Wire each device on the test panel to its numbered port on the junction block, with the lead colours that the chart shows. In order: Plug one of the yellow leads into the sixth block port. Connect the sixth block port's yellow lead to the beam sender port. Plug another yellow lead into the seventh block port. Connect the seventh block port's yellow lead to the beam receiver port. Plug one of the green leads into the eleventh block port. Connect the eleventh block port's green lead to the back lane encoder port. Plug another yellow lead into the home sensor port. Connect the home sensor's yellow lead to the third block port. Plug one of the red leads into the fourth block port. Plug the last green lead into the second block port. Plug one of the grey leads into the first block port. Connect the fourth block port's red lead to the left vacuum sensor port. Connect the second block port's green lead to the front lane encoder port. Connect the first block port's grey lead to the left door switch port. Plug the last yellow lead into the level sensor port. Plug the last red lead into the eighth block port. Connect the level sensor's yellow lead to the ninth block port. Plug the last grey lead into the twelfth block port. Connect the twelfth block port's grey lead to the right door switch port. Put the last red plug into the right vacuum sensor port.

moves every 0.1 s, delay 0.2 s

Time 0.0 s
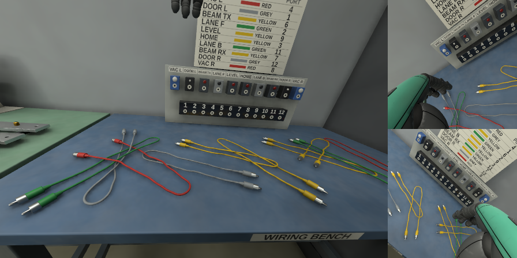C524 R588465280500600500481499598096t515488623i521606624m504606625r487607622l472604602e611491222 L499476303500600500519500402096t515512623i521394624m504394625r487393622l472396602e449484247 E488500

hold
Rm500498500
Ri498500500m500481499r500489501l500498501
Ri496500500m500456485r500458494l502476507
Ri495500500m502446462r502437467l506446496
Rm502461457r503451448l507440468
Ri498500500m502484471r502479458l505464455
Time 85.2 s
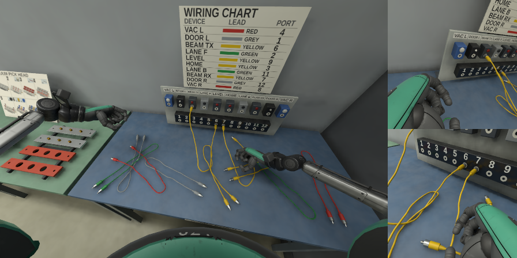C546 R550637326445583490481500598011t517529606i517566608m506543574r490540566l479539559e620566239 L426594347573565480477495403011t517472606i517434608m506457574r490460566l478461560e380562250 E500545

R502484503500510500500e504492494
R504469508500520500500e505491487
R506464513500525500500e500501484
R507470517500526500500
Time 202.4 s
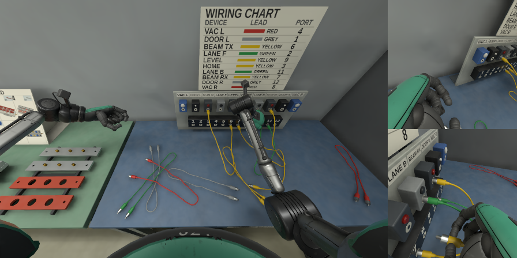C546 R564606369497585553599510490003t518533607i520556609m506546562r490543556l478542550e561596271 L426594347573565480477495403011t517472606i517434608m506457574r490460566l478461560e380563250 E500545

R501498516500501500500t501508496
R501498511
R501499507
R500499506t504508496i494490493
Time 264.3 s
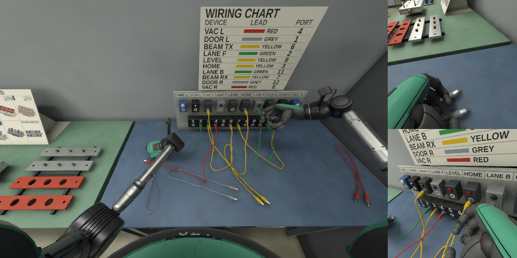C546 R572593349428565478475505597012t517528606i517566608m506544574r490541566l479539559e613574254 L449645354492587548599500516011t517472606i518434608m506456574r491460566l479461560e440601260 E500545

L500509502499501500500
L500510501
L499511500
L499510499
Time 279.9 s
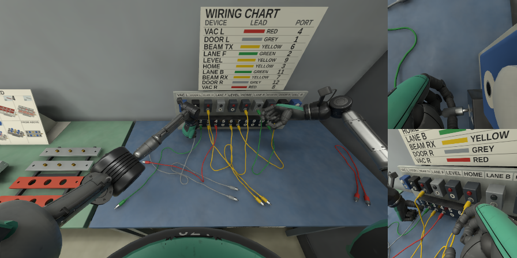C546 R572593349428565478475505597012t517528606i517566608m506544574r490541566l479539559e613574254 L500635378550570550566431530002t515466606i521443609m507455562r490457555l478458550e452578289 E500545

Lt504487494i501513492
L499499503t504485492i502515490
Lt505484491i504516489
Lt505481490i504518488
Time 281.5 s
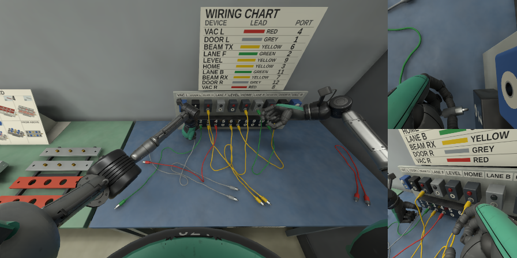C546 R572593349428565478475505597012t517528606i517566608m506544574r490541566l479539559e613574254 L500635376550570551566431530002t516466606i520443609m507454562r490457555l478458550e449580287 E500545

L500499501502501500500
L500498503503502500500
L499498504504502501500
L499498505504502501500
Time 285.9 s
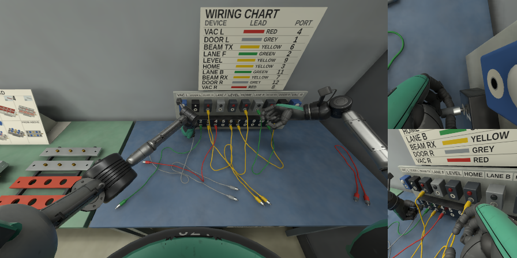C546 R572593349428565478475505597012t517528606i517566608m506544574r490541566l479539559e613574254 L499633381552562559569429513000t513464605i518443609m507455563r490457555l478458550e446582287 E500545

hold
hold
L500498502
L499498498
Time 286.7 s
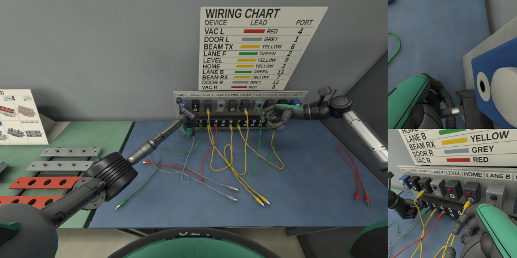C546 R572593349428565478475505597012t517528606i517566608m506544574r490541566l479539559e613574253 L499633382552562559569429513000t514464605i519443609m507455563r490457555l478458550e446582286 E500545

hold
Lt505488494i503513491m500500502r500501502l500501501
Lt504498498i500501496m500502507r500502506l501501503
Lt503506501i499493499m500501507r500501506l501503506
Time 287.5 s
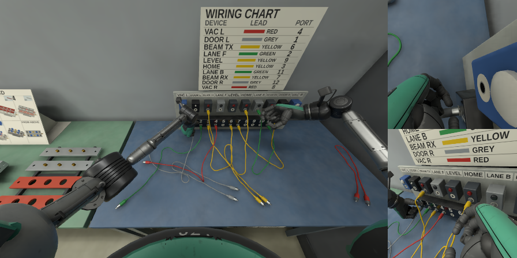C546 R572593349428565478475505597012t517528606i517566608m506544574r490541566l479539559e613574254 L498632382552561559569429513011t517472607i517434608m507457571r490460565l479461559e446582286 E500545

Lt500499499i500501500m499499506
Lr500500501
Lm500499505r500500499
hold
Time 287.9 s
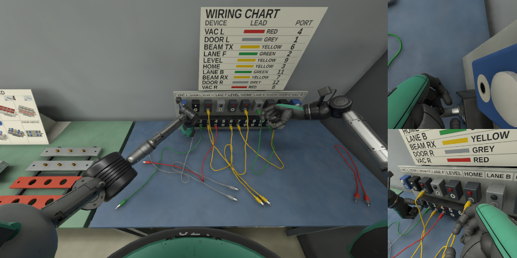C546 R572593349428565478475505597012t517528606i517566608m506544574r490541566l479539559e613574254 L498632382552561559569429513012t518472606i517434608m506457574r490460568l479461562e446582286 E500545

Ll500500499
L501503500r500500499
Lm500499502l500500498
hold
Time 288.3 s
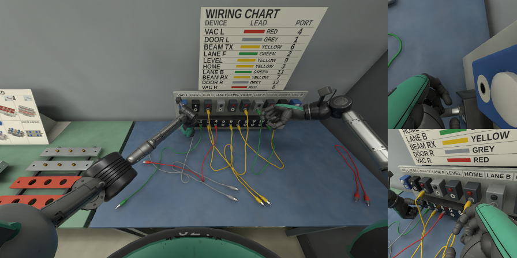C546 R572593349428565478475505597012t517528606i517566608m506544574r490541566l479539559e613574254 L498632382552561559569429513011t518472606i517434608m506457575r490460567l479461561e446582286 E500545

hold
hold
Lm500499502
L501502499501502501500m500499501
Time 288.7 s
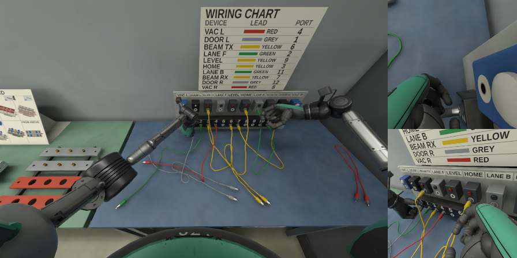C546 R572593349428565478475505597012t517528606i517566608m506544574r490541566l479539559e613574254 L498632382552561559569429513011t518472606i517434608m506457575r490460566l479461560e446582286 E500545

L501503495504508503500
L500504492506511504500e484506494
Le488504496
L500501498501503501500
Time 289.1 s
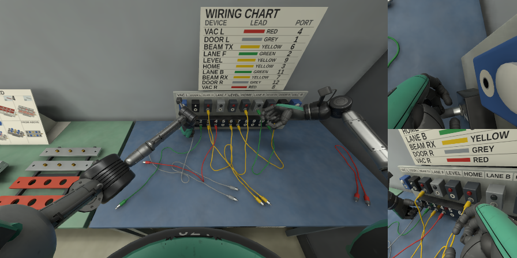C546 R572593349428565478475505597012t517528606i517566608m506544574r490541566l479539559e613574254 L498633380555561557573431503012t518472606i517434608m506456575r490460566l479461560e442584285 E500545

L501500499500501500500m500500499
Lt500496500i501504500
Lt500495500i501505500
Li501505500
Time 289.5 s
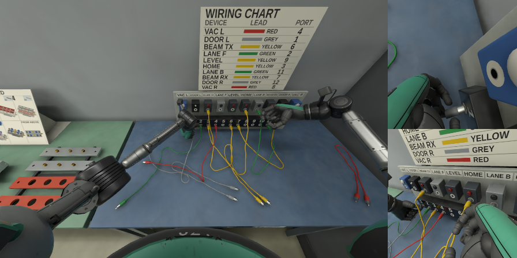C546 R572593349428565478475505597012t517528606i517566608m506544574r490541566l479539559e613574254 L499633379556561556573432500010t518471606i518435608m506456575r490460566l479461560e441584284 E500545

Li500505500
Li500505500
Lt500504500i500505500
Lt500497498i501505497m500500499r500500499
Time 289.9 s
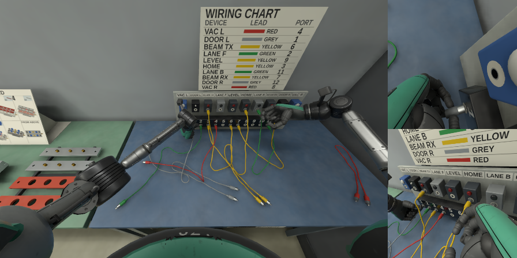C546 R572593349428565478475505597012t517528606i517566608m506544574r490541566l479539559e613574254 L499633379556561556573432500004t518467606i518441608m506456575r490460566l479461560e441584284 E500545

Lt501488495i502511493m500500497r500500497l500500498
Lt502481491i504516489m500500497l501500497
Lt502482491i504516490m500500497r500500497
Lt502482490i504517489m500500497r500500497l501499498
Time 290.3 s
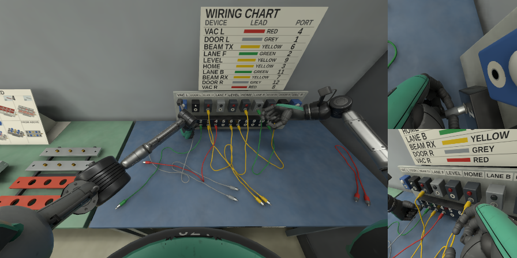C546 R572593349428565478475505597012t517528606i517566608m506544574r490541566l479539559e613574254 L499633379556561556573432500002t518466606i518443607m506456572r490460564l479461558e441584284 E500545

Lm500500497r500500497l500500498
Li504518489m500500497r500500497l500500498
Lm500500497r500500497l500500498
hold
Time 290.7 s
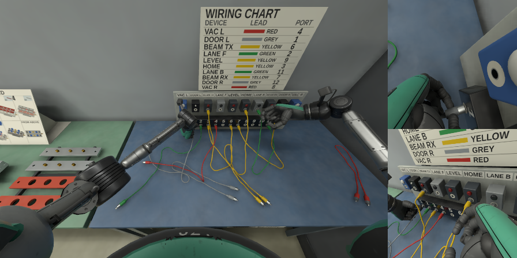C546 R572593349428565478475505597012t517528606i517566608m506544574r490541566l479539559e613574254 L499633379556561556573432500001t518466606i518443608m506456568r490460560l479460555e441584284 E500545

Lt502481489i504518488m500500497r500499498l500499498
hold
Lm500500497r500499498l500499498
hold
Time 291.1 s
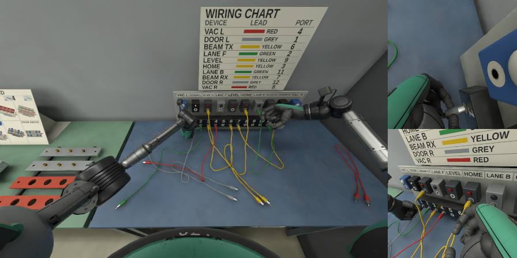C546 R572593349428565478475505597012t517528606i517566608m506544574r490541566l479539559e613574254 L499633379556561556573432500001t518466606i518443608m506456565r490459558l479459553e441584284 E500545

hold
Lm500499499r499498499l500499499
hold
L500499500
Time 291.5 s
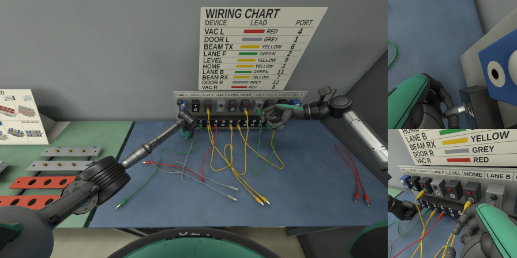C546 R572593349428565478475505597012t517528606i517566608m506544574r490541566l479539559e613574254 L499633379556561556573432500001t518466606i518443608m506456563r490458556l478458551e441584284 E500545

L499498500
L499497503
L499497505
L499496508
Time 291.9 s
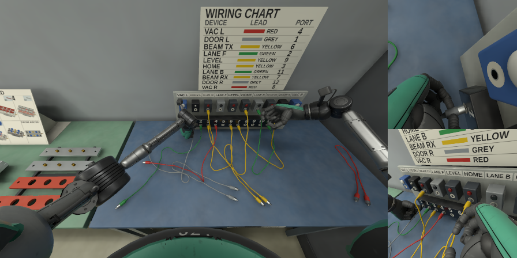C546 R572593349428565478475505597012t517528606i517566608m506544574r490541566l479539559e613574254 L498633379556561556573432501002t517465606i518443608m506455562r490457556l478458551e441584284 E500545

L500497510
L500497510
hold
L500498504
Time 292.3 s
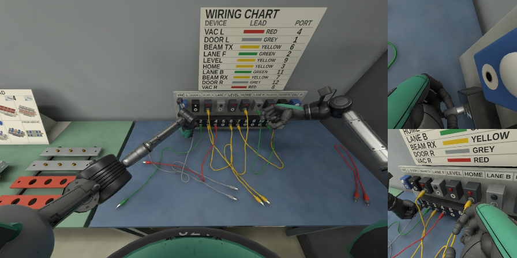C546 R572593349428565478475505597012t517528606i517566608m506544574r490541566l479539559e613574254 L498632381556561556573432501001t515465606i518442609m506455562r490457556l478458551e442583286 E500545

L500499500
L500499499
hold
L500499500
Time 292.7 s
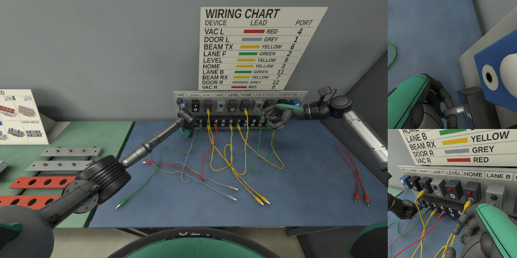C546 R572593349428565478475505597012t517528606i517566608m506544574r490541566l479539559e613574253 L498632380556561556573432501001t516465606i518443609m506455562r490457556l478458551e442584284 E500545

hold
hold
hold
Re505493499
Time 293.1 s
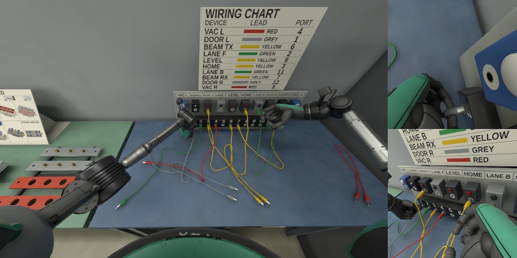C546 R572593349428565478475505597012t517528606i517566608m506544574r490541566l479539559e613574254 L498632380556561556573432501001t516465606i518443609m506455562r490457556l478458551e442584285 E500545

Re511483498
Re515476498
Re514474499
Re512476499
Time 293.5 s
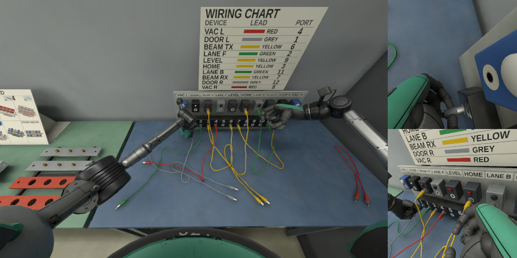C546 R572593349428565478475506597012t517528606i517566608m506544574r490541566l479539559e617568253 L498632380556561556573432501001t516465606i518443609m506455562r490457556l478458551e442584285 E500545

Re510477500
R500499500e508480501
R500498500501500500500e507480501
R500499500e506481502
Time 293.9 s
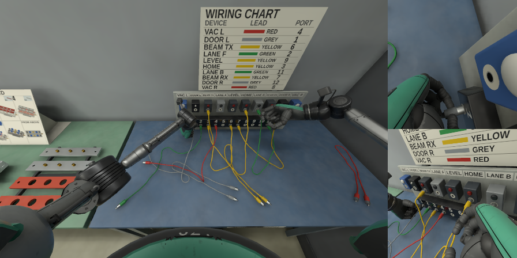C546 R572593349428565477475506597012t517528606i517566608m506544574r490541566l479539559e621558253 L498632380556561556573432501001t516465606i518443609m506455562r490457556l478458551e442584285 E500545

Re504485501
R501500500
hold
hold
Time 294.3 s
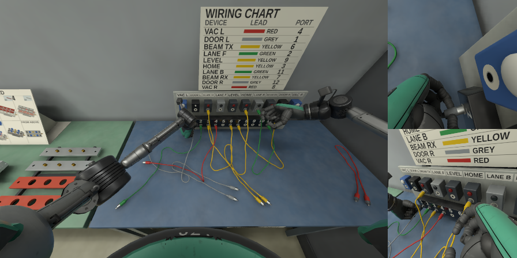C546 R572593349428565478475505597012t517528606i517566608m506544574r490541566l479539559e623553254 L498632380556561556573432501001t516465606i518443609m506455562r490457556l478458551e442584284 E500545

hold
hold
hold
hold
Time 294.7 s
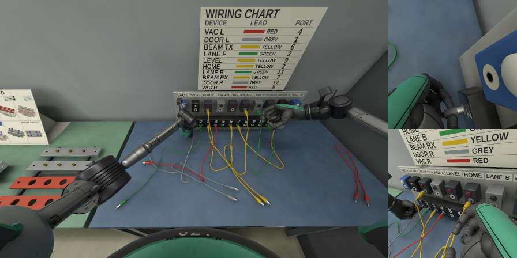C546 R572593349428565478475505597012t517528606i517566608m506544574r490541566l479539559e623553254 L498632380556561556573432501001t516465606i518443609m506455562r490457556l478458551e442584285 E500545

hold
hold
hold
hold
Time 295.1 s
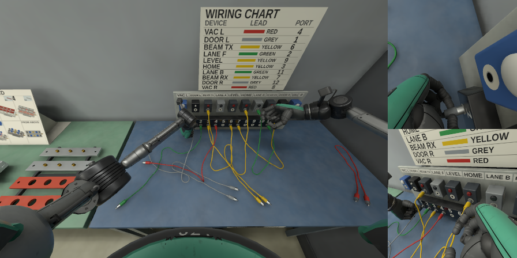C546 R572593349428565478475505597012t517528606i517566608m506544574r490541566l479539559e623553254 L498632380556561556573432501001t516465606i518443609m506455562r490457556l478458551e442584285 E500545

hold
hold
hold
hold
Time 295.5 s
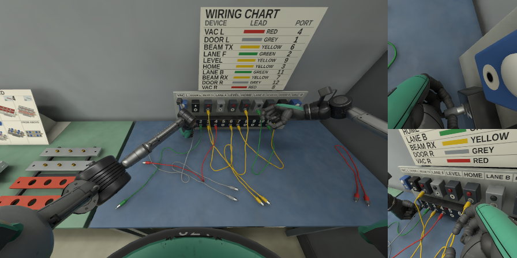C546 R572593349428565478475505597012t517528606i517566608m506544574r490541566l479539559e623553254 L498632380556561556573432501001t516465606i518443609m506455562r490457556l478458551e442584285 E500545

hold
hold
Lt504484491i504517489m500500501r500500501l501501501
Lt503492496i502508494m500501505r500501504
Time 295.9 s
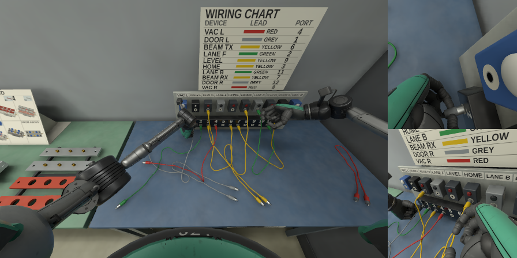C546 R572593349428565478475505597012t517528606i517566608m506544574r490541566l479539559e623553254 L498632380556561556573432501001t516465606i518443609m506455562r490457556l478458551e442584285 E500545

Lt502503499i500496498m500501506r500502508l501503505
Lt501507501i499492499m500502508r500501506l501502507
Lt501508502i499492499m500501507r500500503
Lt500505501i499495500m500500505r500500502l500500503
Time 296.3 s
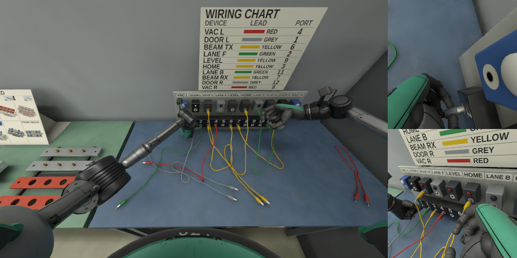C546 R572593349428565478475505597012t517528606i517566608m506544574r490541566l479539559e623553254 L498632380556560556573432500005t518468606i518439607m506457569r490459563l479461556e442584285 E500545

Lt500501499r500500502l500500502
hold
Li500501501r500501501
Lr500501501
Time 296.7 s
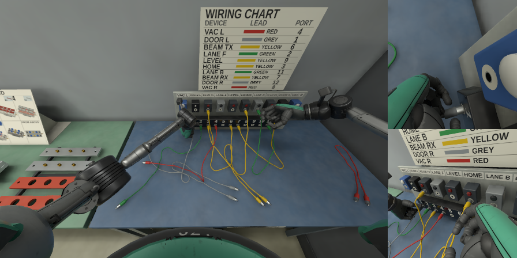C546 R572593349428565478475505597012t517528606i517566608m506544574r490541566l479539559e623553254 L498632380556561556573432500012t518472606i517434607m506457574r490459565l479461559e442584285 E500545

L498498499r500501501
L495495498
R486503495500501499500 L489489493
R463509488501503497500 L484483484
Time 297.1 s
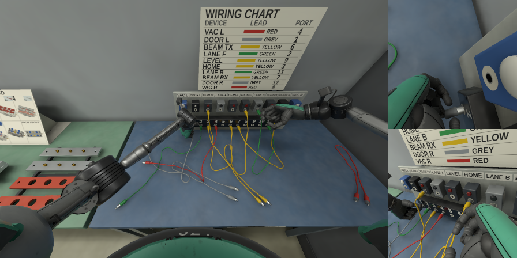C546 R572593349428565478475505597012t517528606i517566608m506544574r490541566l479539559e622553254 L497631380556561556573432501011t518472606i517434608m506457574r490460566l479461560e440584284 E500545

R445514482501505496500 L480479477500501501500
R438515479501506496500 L478477473501504502500e465504487
R438516479501506496500 L476476477502511503500
R439516481502505496500 L474477485503518506500
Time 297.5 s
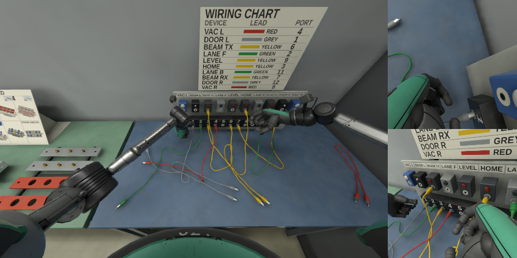C546 R553599343430569482481505598012t517528606i517566608m506544574r490541566l479539559e624551251 L490623371556561556574433498011t518472606i517435608m506457574r490460566l479461560e429586280 E500545

R440516482502505496500 L472479491505523508500
R441516482501505497500 L469483492506526509500
R441515483501506497500 L467485491507526508500
R440516486502506496500 L466486491508526507500e456481483
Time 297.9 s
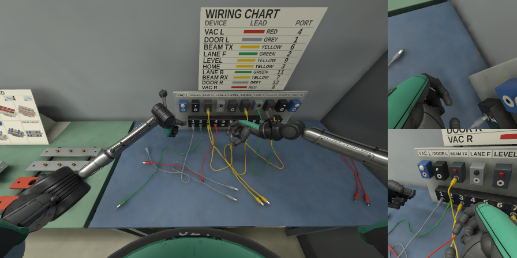C546 R528605334432572488487504599012t517528606i517566608m506544574r490541566l479539559e621557254 L479615365564564541576442472011t518472606i517435608m506457574r490460566l479461560e412583275 E500545

R439515491502506496500 L466486490509526507500
R438516495502506496500 L465486490509526506500
R438516499501506496500e450544524 L466486491509526505500
R437517502501506495500e443538524 L466486491510526504500
